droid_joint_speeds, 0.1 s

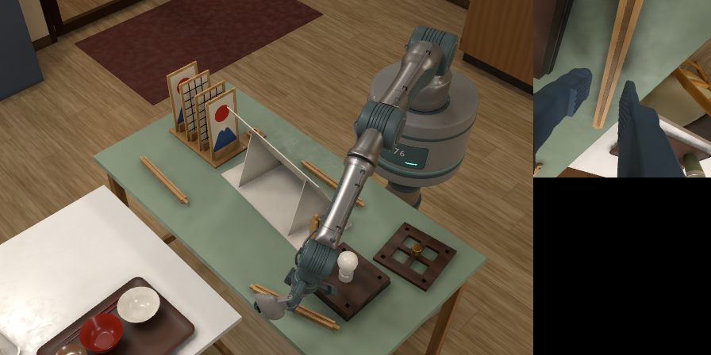R joints 3 81 37 -17 63 100, 785 -105 48, -2 -26 -97, 100 -8 0, 37. Torso joints 282. Base. Camera 1639 244 1467, -63 -31 -71, -43 90 -1

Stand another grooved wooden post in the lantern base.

[0.01, 0.15, -0.09, -0.01, -0.05, 0.00, 0.56, 0.000, 0.000, 0.000, 0.00]
